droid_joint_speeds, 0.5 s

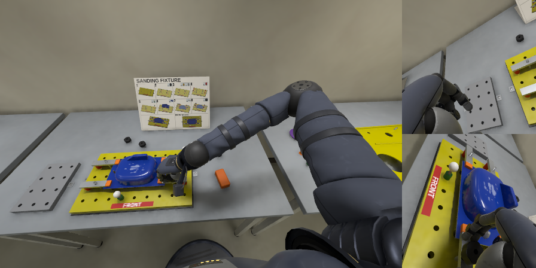R joints 94 25 -115 123 47 -44 58, 389 34 87, 0 0 -100, 50 87 0, 42, tips 15 19 124, 24 74 125, 7 80 127, -10 41 66, -21 40 59. L joints 87 111 -65 125 91 -74 21, 360 468 302, 0 0 -100, -100 -9 0, 20, tips 15 -23 124, 15 -71 125, 6 -43 74, -10 -40 66, -21 -39 60. Torso joints 734. Base. Head -14 46. Camera 128 -19 597, 67 -16 -72, -24 -97 0

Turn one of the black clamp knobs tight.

[0.06, 0.16, -0.10, -0.07, 0.12, 0.19, -0.23, 0.59, 0.000, 0.000, 0.000, 0.000, 0.000, 0.000, 0.000, -0.004, -0.001, 0.000, 0.000, 0.000, 0.001, -0.002, 0.003, -0.01, 0.02, -0.02, 0.02, -0.01, 0.04, 0.01, 0.80, 0.000, 0.000, 0.000, 0.000, 0.000, 0.000, 0.000, 0.000, 0.000, 0.000, 0.000, 0.000, 0.000, 0.000, 0.000, 0.011, 0.000, 0.000, 0.000, 0.00, 0.00]
